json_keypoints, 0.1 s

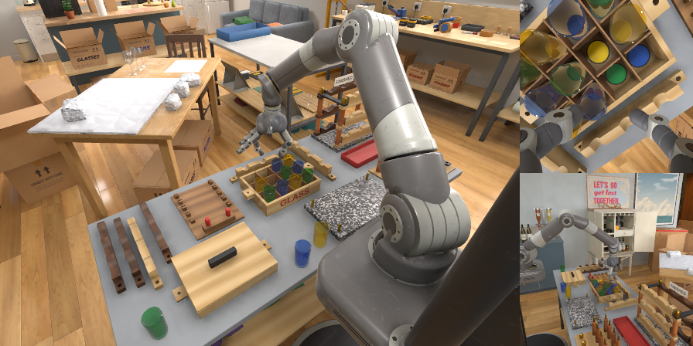R 683 -135 151, 1 1 -100, 72 69 2, 56, tips 0 -41 175, 30 123 159, 0 39 178, -30 125 157. Base. Camera -62 449 784, 64 -45 -62, -59 -80 -3
{"arm": {"points": [681.2, -136.3, 270.7, 655.5, -161.2, 149.9, 710.4, -108.3, 151.5], "thumb": [0.0, -40.7, 175.3], "index": [30.3, 122.8, 158.7], "middle": [0.0, 38.9, 177.9], "ring": [-30.3, 124.6, 157.1]}, "base": [0.0, 0.0, 0.000]}

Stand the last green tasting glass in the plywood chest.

{"arm": {"points": [680.3, -137.8, 271.0, 654.3, -162.8, 150.2, 710.0, -109.3, 151.8], "thumb": [0.0, -41.1, 175.4], "index": [30.3, 125.3, 156.3], "middle": [0.0, 39.1, 177.9], "ring": [-30.3, 124.9, 156.9]}, "base": [-21.6, 0.0, -0.001]}
